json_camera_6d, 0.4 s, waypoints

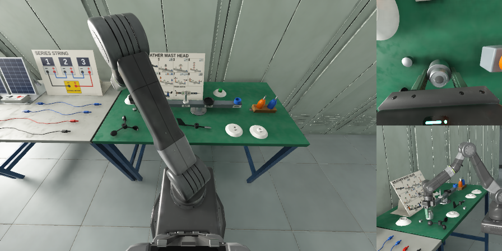R -285 -96 813, 0 64 77, 100 1 -1, 55. Base. Head 0 50. Camera 588, 0 -64 -77
{"arm": {"position": [-0.285, -0.096, 0.813], "rotation": [0.013, -0.767, 0.642, 1.000, 0.008, -0.011], "gripper": 0.055}, "base": [0.000, 0.000, 0.000], "head": [0.000, 0.871]}

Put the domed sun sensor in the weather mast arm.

{"arm": {"position": [-0.279, -0.108, 0.784], "rotation": [0.000, -0.765, 0.644, 1.000, 0.001, 0.001], "gripper": 0.045}, "base": [0.000, -0.001, -0.002], "head": [0.000, 0.871]}
